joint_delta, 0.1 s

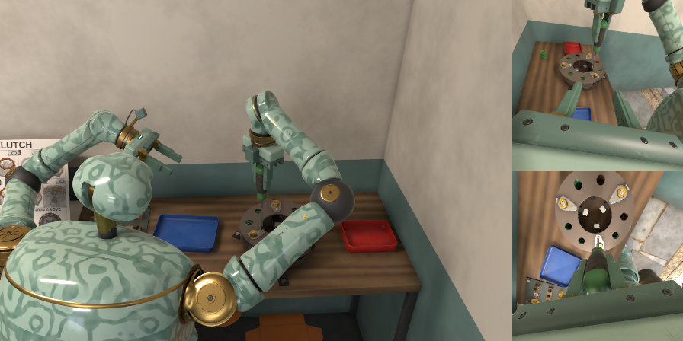R joints 146 43 -99 93 -111 136 38, 505 -234 268, 0 -1 -100, -59 -81 0, 29. L joints 100 38 -52 110 -84 71 142, 488 11 286, 1 -91 -42, -100 0 -1, 52. Torso joints 172. Base. Camera -514 -491 991, 81 22 -55, 27 -96 2

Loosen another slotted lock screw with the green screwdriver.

R516500476504527474228490 L500500500499500500500500 B500500500
